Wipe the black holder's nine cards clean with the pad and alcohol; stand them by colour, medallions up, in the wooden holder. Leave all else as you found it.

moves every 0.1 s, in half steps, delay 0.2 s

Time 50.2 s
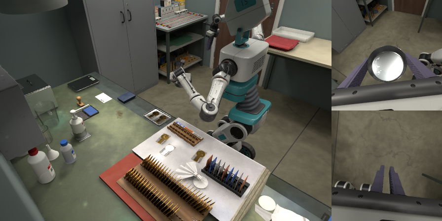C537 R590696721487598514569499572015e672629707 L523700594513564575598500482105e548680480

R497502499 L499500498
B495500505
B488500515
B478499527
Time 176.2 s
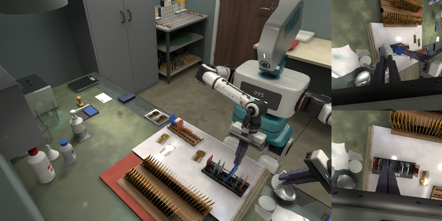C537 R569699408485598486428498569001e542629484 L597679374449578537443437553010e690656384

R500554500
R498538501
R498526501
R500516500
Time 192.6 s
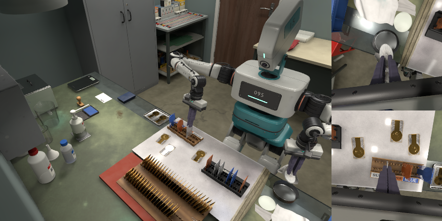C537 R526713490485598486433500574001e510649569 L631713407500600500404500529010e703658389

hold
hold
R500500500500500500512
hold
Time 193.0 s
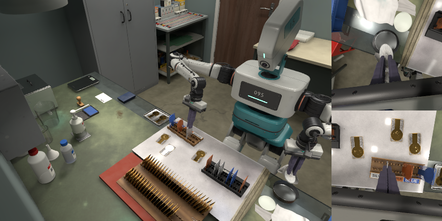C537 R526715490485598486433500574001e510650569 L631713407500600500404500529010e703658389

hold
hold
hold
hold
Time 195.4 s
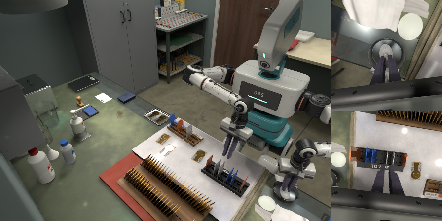C537 R564706424484598488430497571013e527634494 L629735401500600500404500529010e703664389

R548502413
R539500429
R526500449
R511500473498498501500
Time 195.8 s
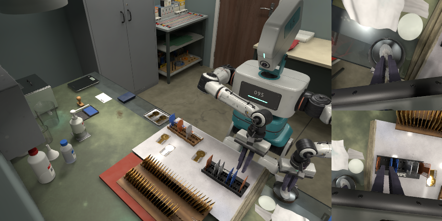C537 R575706405484598488429497570013e544637478 L629735401500600500404500529010e703664389

hold
R499500498
hold
R499502498 L500500500
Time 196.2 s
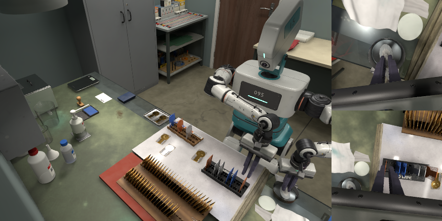C537 R578706401483598487428497569013e551639474 L629735401500600500404500529010e703664389

R501510497 L500482500
R502520496 L500460500
R502534499e497510499 L501450502
R498544501e493516500 L500452500
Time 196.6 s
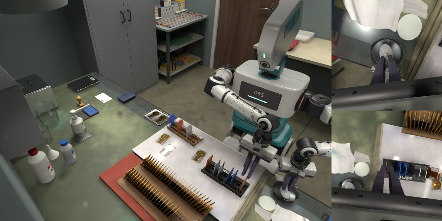C537 R578708400483598487428497569013e551640474 L629733401500600500404500529010e703664389

R495540503e491514501 L500470500
R495528503
R498514501
R500504500499500498500
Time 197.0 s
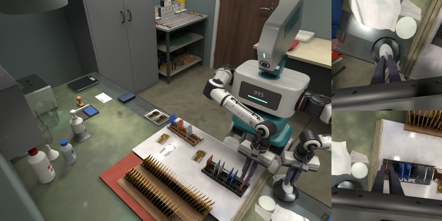C537 R577716400483598487428497569013e550643473 L629725401500600500404500529010e703661389

hold
R500500500500500500487
hold
hold
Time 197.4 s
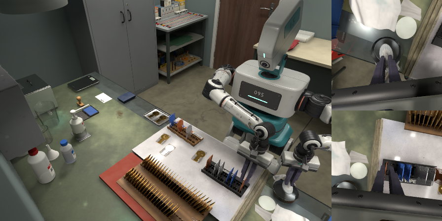C537 R577717400484598486428498569013e549644473 L629725401500600500404500529010e703661389

hold
hold
hold
hold
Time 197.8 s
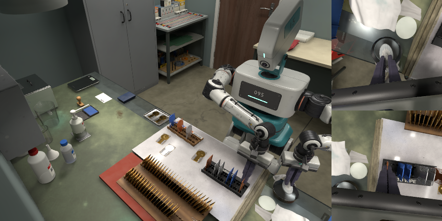C537 R577717400484598487428498569001e549644473 L629725401500600500404500529010e703661389

hold
R500486500 L493484500503502505500
R500470500 L484466501507504514500
R500444500 L473440503513508527500
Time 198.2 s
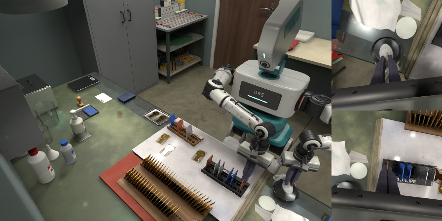C537 R577717400484598487428497569001e549644473 L629724401499600500404499529010e703661389

R500422500499500498500 L464420504517512537500
R498406501496500498500 L456410505519514543500
R492408506496500498500e496454519 L446410505521514546500
R472426523497498495500e467460534 L428428504522514548500
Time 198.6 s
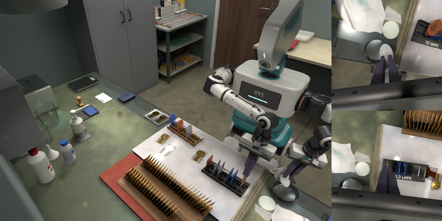C537 R577703400485598486428499569001e550639474 L622710401478597511409475534010e710659393

R454446543494496492500e432474553 L411450504520514549500
R439460557493494490500e412482570 L395468505522514551500
R434466563493494490500e412490580 L388478505523514549500
R431470565493494490500e417498584 L387482503523514549500e457516475
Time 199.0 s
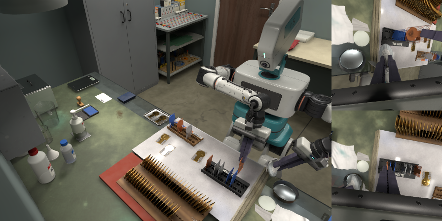C537 R570688407489598481426505568001e542631482 L605696402447580530429439536010e713659395

R431472565493494490500 L389482502522514551500
R431472565493494490500 L395480500520514549500
R431472565493494490500 L406482503520512544500
R431472565493494490500 L427488503515508533500
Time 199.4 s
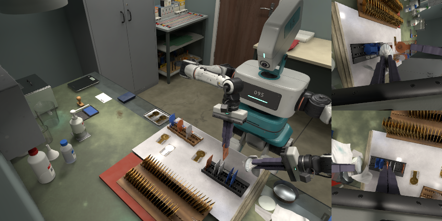C537 R555681421498597474424515563001e523630501 L581691403428549549461413530010e704663390

R435472565494494492500e462514588 L453492502510506522500
R446476553496494493500e475508571 L478494503
R462482537497496495500 L494498502501500504500
R481490518
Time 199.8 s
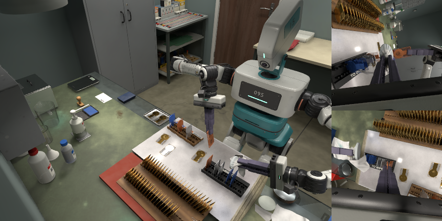C537 R540675436506595469423524558001e512634521 L567688403423526558484404522010e692672386

hold
R500500500
hold
hold
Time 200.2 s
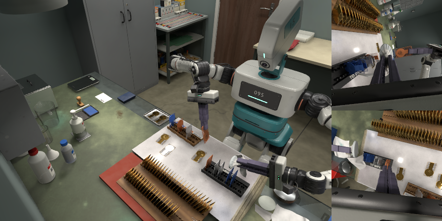C537 R536673439508594468422526557001e510635528 L566688403422525557485404522010e691673386

hold
hold
hold
hold
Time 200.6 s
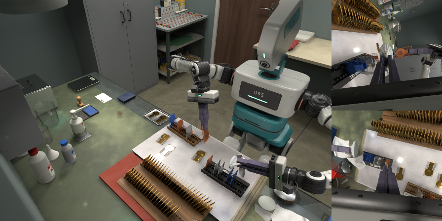C537 R536673439508594468422526557001e510635528 L566688403422526557485404522010e691673385

hold
L489500519
L477498542
L463496563
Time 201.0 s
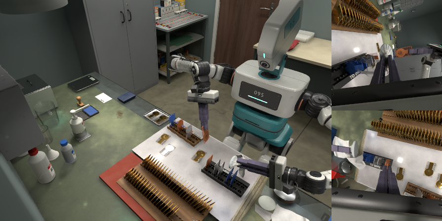C537 R536673439508594468422526557001e510635528 L566688403422526557485404522010e691673385

L454496579
L451496585
L451494585500500500500
L453498574
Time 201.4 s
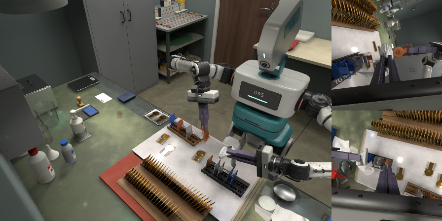C537 R536673439508594468422526557001e510635528 L557687419422526557485404522010e686673384

L458502556e450484493
L468506535e463488495
L477506520e473500499
L479506504
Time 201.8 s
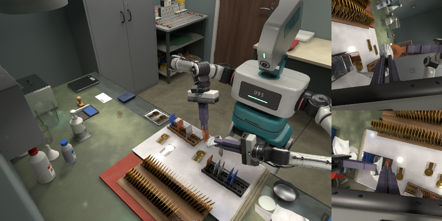C537 R536673439508594468422526557001e510635528 L547687433422526558485404522010e675672382

L480504499
L501502519
L521502539
L512500521
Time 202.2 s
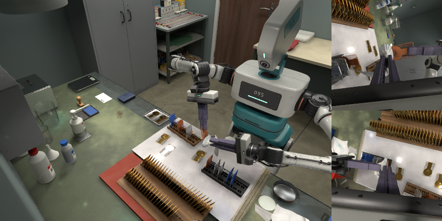C537 R535673439506595469422524558001e510635528 L544688435422525557485404522010e670672382

L487502487
L471502467
L472502468
L491502494
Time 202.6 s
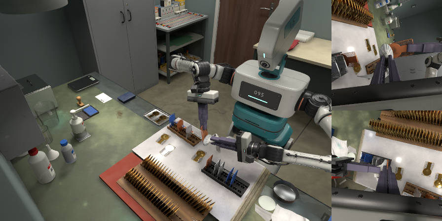C537 R535673439506595469422524558001e510634528 L544688436422525558485404522010e671672382

L513502523e508482497
L527502540e515478497
L527500540
L505502511
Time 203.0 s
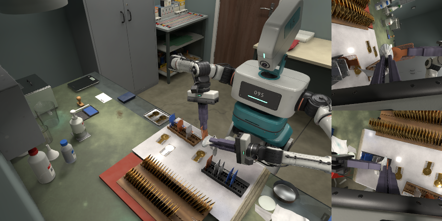C537 R536673440506595470422524558001e510634528 L544688436422525557485404522010e670672382

L482502483
L470502465
L471502467
L491502494
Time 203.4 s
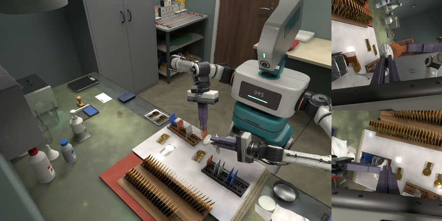C537 R535673439506595469422524558001e510634528 L544688436422525558485404522010e671672382

L514502524
L528500542
L525502538
L503502512
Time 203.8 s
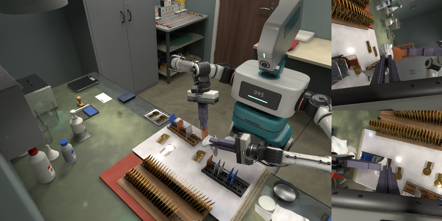C537 R536673440506595470422524558001e510634528 L544688436422525557485404522010e670673382

L487502484
L497498471
L521492467e524496501
L540492452e547496502
